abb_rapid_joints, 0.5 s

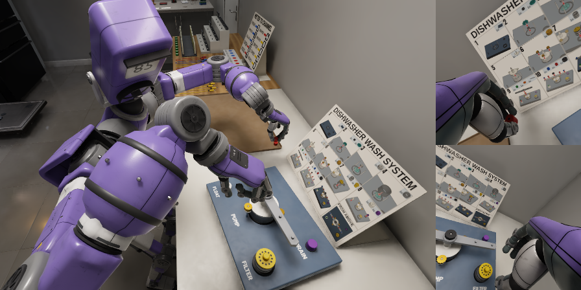R joints 152 70 -83 126 91 -94 56, 421 -239 332, 0 0 -100, 100 0 0, 39, tips 15 20 125, 24 74 126, 6 74 126, -10 40 66. L joints 121 46 -88 111 56 -91 86, 558 171 156, 0 1 -100, -93 -37 0, 10, tips 16 -34 124, 24 -58 125, 7 -60 125, -10 -42 56. Torso joints 410. Base. Camera 402 -534 730, -8 74 -66, 99 10 -1
T_ROB_R: MoveAbsJ [151.8,69.6,-83.3,125.5,91.4,-93.9,55.8], vmax, fine, tool0;
T_ROB_R: g_MoveTo 39.3;
T_ROB_R: Set_thumb [15.2,19.6,124.7];
T_ROB_R: Set_index [24.1,74.2,125.8];
T_ROB_R: Set_middle [5.9,73.5,125.7];
T_ROB_R: Set_ring [-9.9,40.1,65.8];
T_ROB_L: MoveAbsJ [120.5,45.6,-87.9,110.8,55.9,-90.8,85.6], vmax, fine, tool0;
T_ROB_L: g_MoveTo 10.4;
T_ROB_L: Set_thumb [15.5,-33.7,123.8];
T_ROB_L: Set_index [23.6,-58.1,125.3];
T_ROB_L: Set_middle [6.7,-60.2,125.0];
T_ROB_L: Set_ring [-10.1,-42.1,55.8];
Set_torso [409.7];
Set_base [0.0,0.0,0.0];

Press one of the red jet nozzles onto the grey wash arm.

T_ROB_R: g_MoveTo 39.9;
T_ROB_R: Set_index [24.0,74.5,125.8];
T_ROB_R: Set_ring [-9.9,40.2,65.5];
T_ROB_L: MoveAbsJ [124.5,33.8,-84.1,113.2,62.1,-91.8,81.2], vmax, fine, tool0;
T_ROB_L: g_MoveTo 0.0;
T_ROB_L: Set_thumb [16.3,-42.3,121.7];
T_ROB_L: Set_index [22.5,-53.1,123.6];
T_ROB_L: Set_middle [6.4,-55.5,123.1];
T_ROB_L: Set_ring [-10.0,-41.7,56.6];
